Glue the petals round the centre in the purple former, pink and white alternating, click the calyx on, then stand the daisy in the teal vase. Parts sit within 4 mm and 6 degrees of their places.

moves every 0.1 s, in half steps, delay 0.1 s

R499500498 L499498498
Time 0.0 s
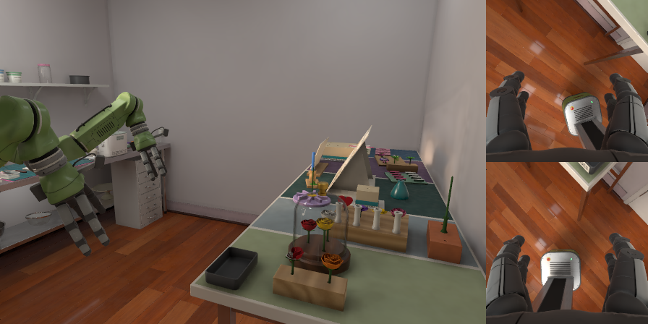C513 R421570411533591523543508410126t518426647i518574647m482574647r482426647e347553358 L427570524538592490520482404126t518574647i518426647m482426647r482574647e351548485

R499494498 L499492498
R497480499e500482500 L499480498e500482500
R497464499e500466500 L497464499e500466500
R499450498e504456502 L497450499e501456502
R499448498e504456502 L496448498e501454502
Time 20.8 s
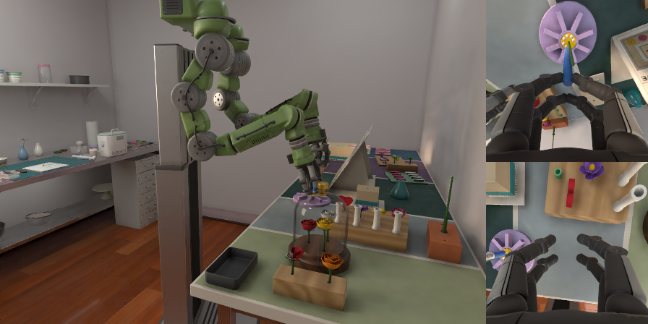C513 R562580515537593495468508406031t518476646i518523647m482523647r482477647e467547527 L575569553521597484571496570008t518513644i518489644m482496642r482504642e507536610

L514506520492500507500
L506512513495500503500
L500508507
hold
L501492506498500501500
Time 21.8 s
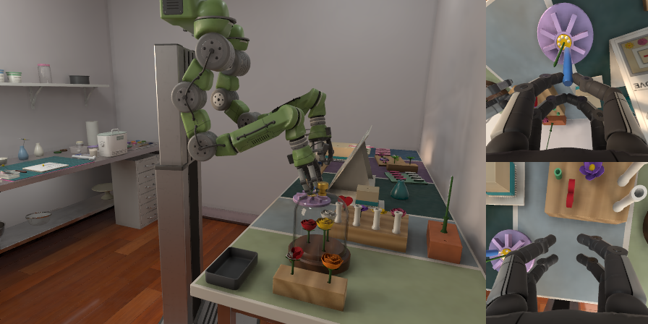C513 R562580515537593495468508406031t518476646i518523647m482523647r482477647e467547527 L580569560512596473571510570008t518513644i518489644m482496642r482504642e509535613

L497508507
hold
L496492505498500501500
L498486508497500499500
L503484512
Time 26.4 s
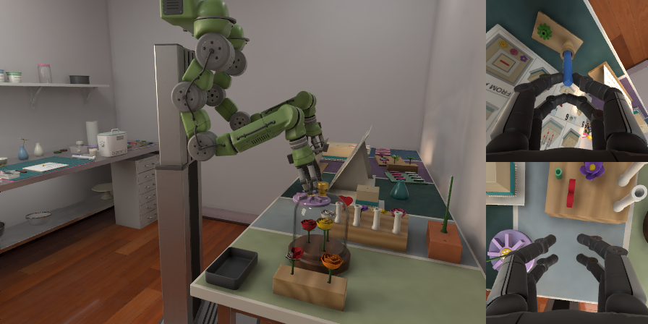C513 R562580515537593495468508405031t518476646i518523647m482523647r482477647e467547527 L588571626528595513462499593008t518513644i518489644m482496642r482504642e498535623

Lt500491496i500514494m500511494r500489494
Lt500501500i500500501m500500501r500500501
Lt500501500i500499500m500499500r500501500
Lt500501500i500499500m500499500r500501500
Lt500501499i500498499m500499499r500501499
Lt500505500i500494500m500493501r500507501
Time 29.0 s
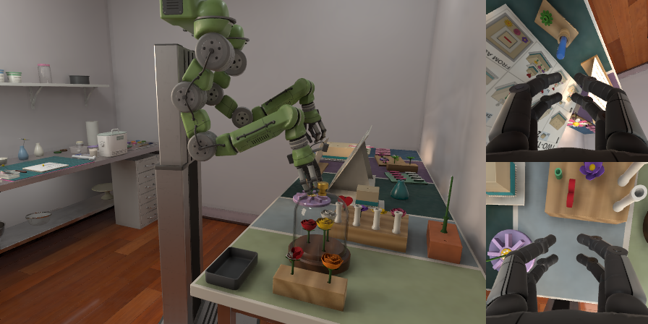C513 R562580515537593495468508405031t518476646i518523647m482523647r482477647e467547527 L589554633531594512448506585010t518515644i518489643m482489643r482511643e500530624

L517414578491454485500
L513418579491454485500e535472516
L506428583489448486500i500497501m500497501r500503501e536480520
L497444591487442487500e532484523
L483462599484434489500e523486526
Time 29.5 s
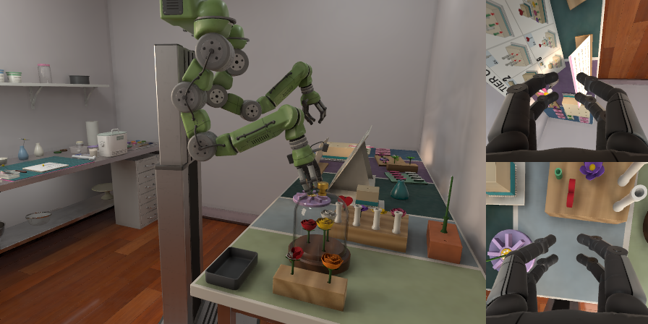C513 R562580515537593495468508405031t518476646i518523647m482523647r482477647e467547527 L592533655536591518418522553027t518522647i518479646m482478646r482522646e508522628

L473478605479428489500e516490530
L464490611477424488500e506494534
L458496612477424486500e499496533
L454500610480422482500e496502533
L449500605482422483500e495502531
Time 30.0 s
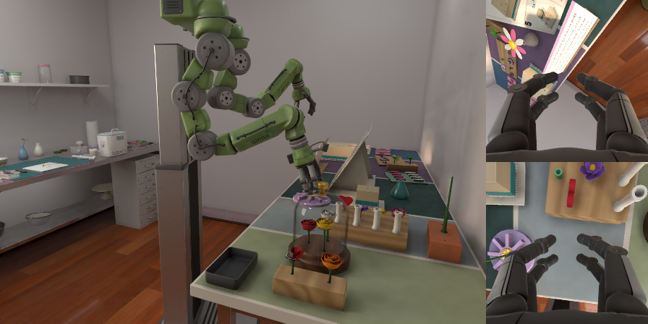C513 R562580515537593495468508405031t518476646i518523647m482523647r482477647e466546527 L583529684533592523409537484028t518522647i518478646m482478647r482522647e511519636

L441500599485424486500e493498527
L432496593485426490500
L422498580484428493500e492488528
L416498570484434496500e493490530
Re500500500 L423498558485444498500e493486527
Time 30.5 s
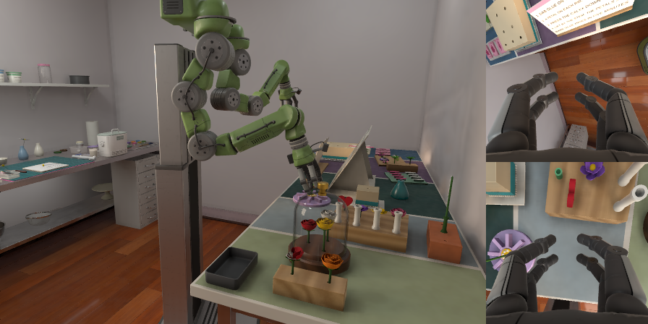C513 R562580515537593495468508405031t518476646i518523647m482523647r482477647e467546527 L565530709524593528446537425028t518522647i518478646m482478647r482522647e509517644

Re500502500 L436498545486454499500e492480521
L455498530491470501500e496488516
L473498517496482500500
L487500506
hold
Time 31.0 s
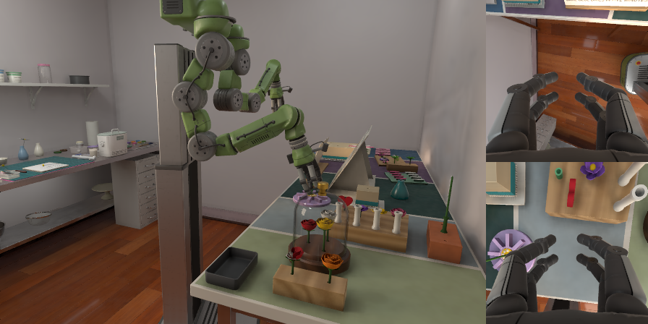C513 R562580515537593495468508405031t518476646i518523647m482523647r482477647e467547527 L552530719517595525473529408028t518522647i518478646m482478647r482522647e507514650

hold
hold
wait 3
L498496497
hold
hold
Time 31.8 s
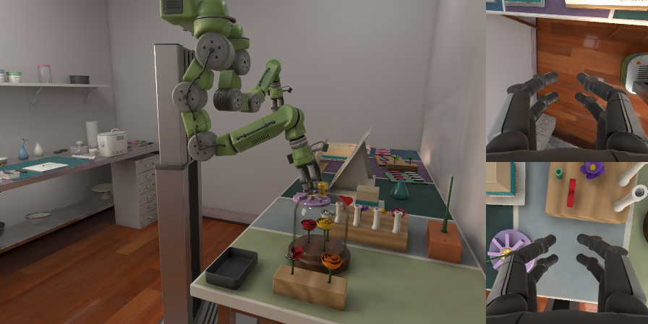C513 R562580515537593495468508405031t518476646i518523647m482523647r482477647e467547527 L552530719517595525473529408028t518522647i518478646m482478647r482522647e507514650

hold
B500501499
B498503496
B496507492
L497500502 B493512487
B491516483
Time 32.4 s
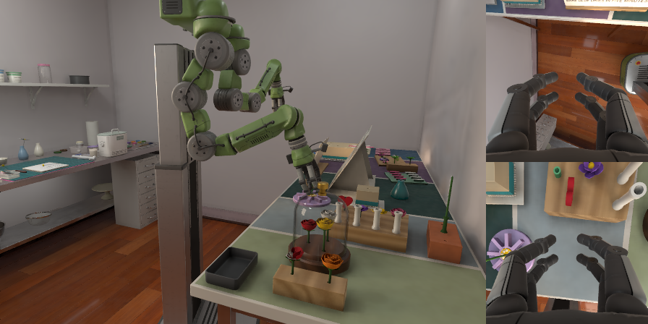C513 R561580515537593495467508406031t518476646i518523647m482523647r482477647e466547529 L554529718517595525472529409028t518522647i518478646m482478647r482522647e507514651

B489519479
B487523475
B485527470
B484530466
B482534462
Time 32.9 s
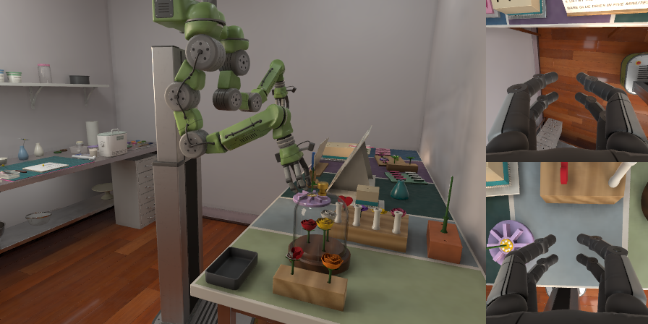C513 R550580519536593492459508409031t518476646i518523647m482523647r482477647e457547541 L560529723519595524464529412028t518522647i518478646m482478647r482522647e509514659

B480537458
B478541455
B477543452
B475547449
B474549446
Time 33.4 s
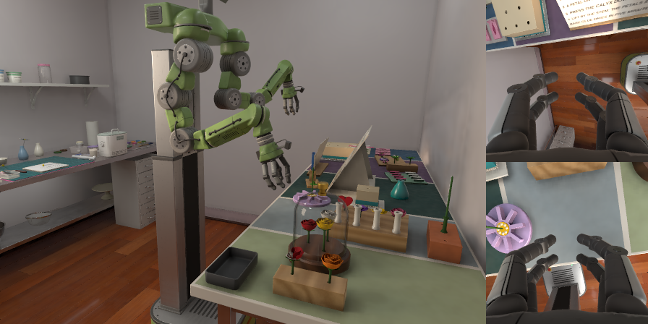C513 R532580528535593486445508417031t518476646i518523647m482523647r482477647e443547565 L575529727523595521450529419028t518522647i518478646m482478647r482522647e514514673

B473553442
B472555439
B471557437
B470558436
B469561433
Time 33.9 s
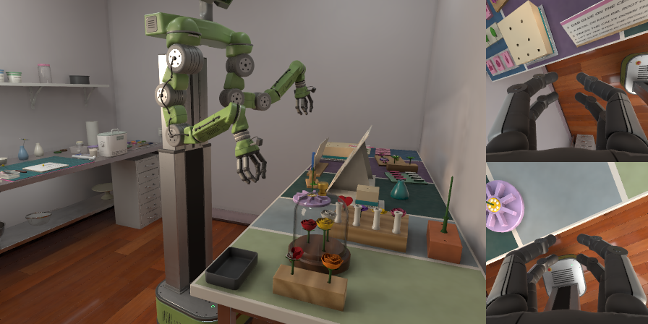C513 R511580546531593479428508431031t518476646i518523647m482523647r482477647e432547601 L596530731527595515433529431028t518522647i518478646m482478647r482522647e524514691

B469562432
B468564430
B467565429
B466566427
B467567427
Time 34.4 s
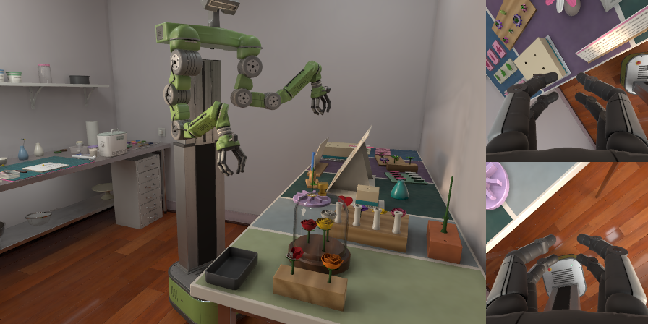C513 R490580572524593472413508452031t518476646i518523647m482523647r482477647e429547645 L621529728530595508418529451028t518522647i518478646m482478647r482522647e541514708

B467567427
B466567427
B466567426
B467567427
B467566428
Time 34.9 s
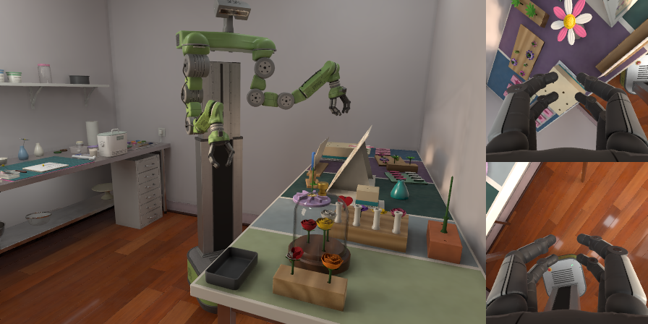C513 R477580604515593466403508478031t518476646i518523647m482523647r482477647e438547692 L646529719530595499408529476028t518522647i518478646m482478647r482522647e564514721

B467565428
B467565429
B468563431
B469561433
B470559435
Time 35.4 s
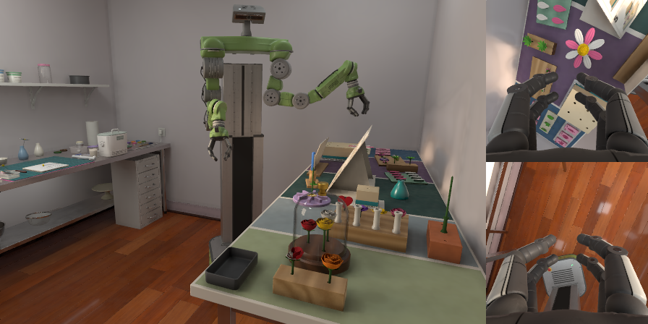C513 R474580641505593463401508507031t518476646i518523647m482523647r482477647e464547740 L668530702529595490404529504028t518522647i518478646m482478647r482522647e593514728

B471558437
B471556438
B472553441
B474550445
B475548448
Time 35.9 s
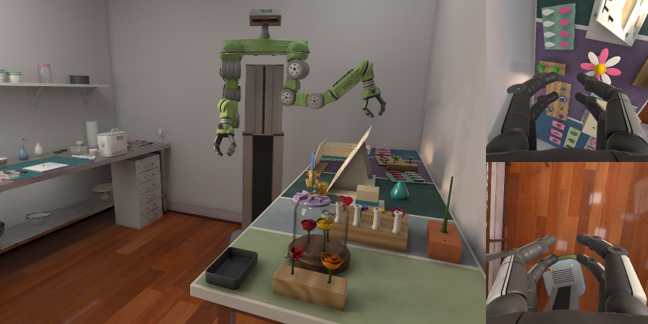C513 R478580667497593463404508528031t518476646i518523647m482523647r482477647e486547763 L681530685526595484407529524028t518522647i518478646m482478647r482522647e610514727

B476545450
B478542453
B480539457
B481535461
B483531465
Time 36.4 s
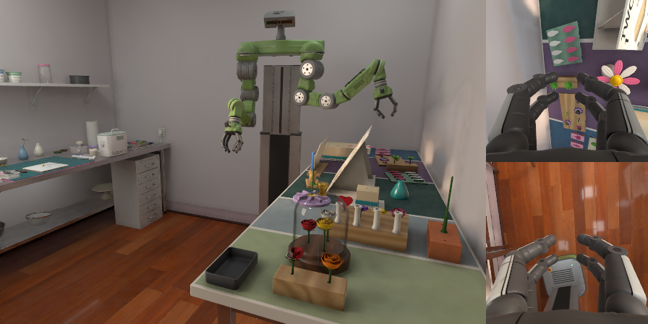C513 R486580689490593464411508545031t518476646i518523647m482523647r482477647e511547781 L689530669523595480413529540028t518522647i518478646m482478647r482522647e627514724

B484528468
B486525472
B488521477
B491517482
B493513486
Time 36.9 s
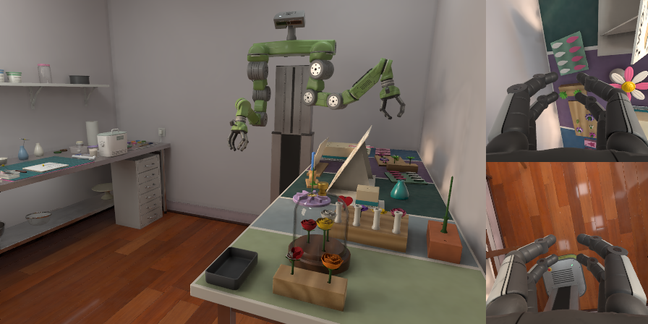C513 R493580701486593465417508555031t518476646i518523647m482523647r482477647e529547790 L692530659520595477418529550028t518522647i518478646m482478647r482522647e637514720

B495509490
B497505494
hold
R497500502
hold
